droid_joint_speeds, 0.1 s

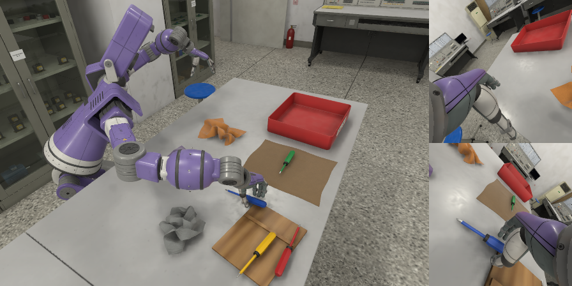R joints 70 93 -38 70 122 -59 -66, 470 -598 826, 9 -14 -99, 85 53 0, 47, tips 15 16 124, 21 77 125, 4 78 125, -12 78 121. L joints 135 44 -68 110 71 -98 61, 551 139 1002, 0 0 -100, -100 0 0, 96, tips 15 12 123, 21 -106 124, 4 -106 125, -12 -107 122. Torso joints 261. Base. Camera 143 -1179 1543, 27 77 -59, 93 -35 -4

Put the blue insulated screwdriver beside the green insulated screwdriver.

[0.00, 0.00, 0.00, 0.00, 0.00, 0.00, 0.00, 0.66, 0.000, 0.061, 0.000, 0.000, -0.055, 0.000, 0.000, -0.060, 0.000, 0.000, -0.055, 0.000, 0.00, 0.00, 0.00, 0.00, 0.00, 0.00, 0.00, 0.00, 0.000, 0.000, 0.000, 0.000, 0.000, 0.000, 0.000, 0.000, 0.000, 0.000, 0.000, 0.000, 0.000, 0.000, 0.000, 0.00]
